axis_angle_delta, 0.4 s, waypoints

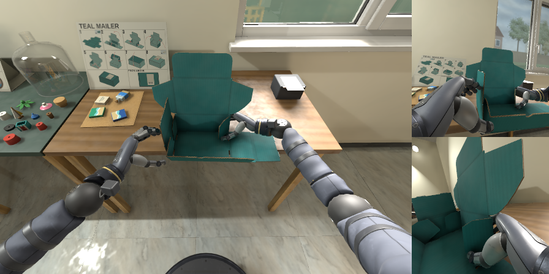R 598 -56 805, -21 84 -50, 81 44 39, 57, tips 21 12 125, 20 84 125, 4 83 125, -13 77 122, -27 80 110. L 456 141 879, 48 -71 -51, -82 -17 -55, 79, tips 15 0 124, 21 -94 126, 4 -93 125, -13 -94 121, -27 -93 108. Base. Head 0 49. Camera 128 0 1300, 66 0 -75, 0 -100 0

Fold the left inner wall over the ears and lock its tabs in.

right position: 0.0 0.0 -0.3; rotation: -0.01 -1.00 0.00 2.8; gripper: 5.9; thumb: -0.5 -0.3 -0.1; index: 0.0 -0.2 0.0; middle: 0.0 0.0 0.0; ring: 0.0 0.0 0.0; little: 0.0 0.1 -0.1
left position: 0.5 -1.6 -0.4; rotation: -0.18 -0.59 0.79 12.2; gripper: 6.9; thumb: 0.0 -0.3 0.0; index: 0.0 0.3 0.0; middle: 0.0 0.2 0.0; ring: 0.0 0.8 0.0; little: 0.0 0.5 0.1
base: 0.0 0.0 0.0
